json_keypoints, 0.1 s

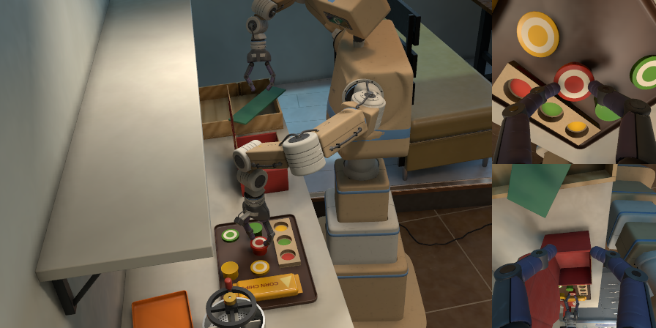R 361 -282 1040, 0 35 -94, -100 1 0, 42, tips 0 -30 146, 0 29 146. L 354 401 874, 0 1 -100, 82 -57 0, 35, tips 0 26 146, 0 -25 146. Base. Camera 206 1691 2049, 10 -82 -57, -99 -6 -9
{"right": {"points": [360.9, -323.4, 1153.0, 392.5, -282.0, 1040.5, 330.0, -281.7, 1040.4], "thumb": [0.0, -30.2, 146.1], "index": [0.0, 28.9, 146.4]}, "left": {"points": [354.1, 400.5, 994.4, 376.5, 385.4, 874.3, 331.6, 416.9, 874.5], "thumb": [0.0, 26.2, 145.9], "index": [0.0, -25.2, 145.8]}, "base": [0.0, 0.0, 0.000]}

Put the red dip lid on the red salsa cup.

{"right": {"points": [360.7, -323.6, 1153.0, 392.6, -282.2, 1040.5, 329.6, -281.9, 1040.4], "thumb": [0.0, -30.1, 146.6], "index": [0.0, 29.3, 146.4]}, "left": {"points": [353.5, 399.6, 987.4, 377.1, 383.7, 867.3, 330.2, 416.6, 867.4], "thumb": [0.0, 27.1, 145.9], "index": [0.0, -26.8, 146.2]}, "base": [0.1, 0.0, 0.000]}
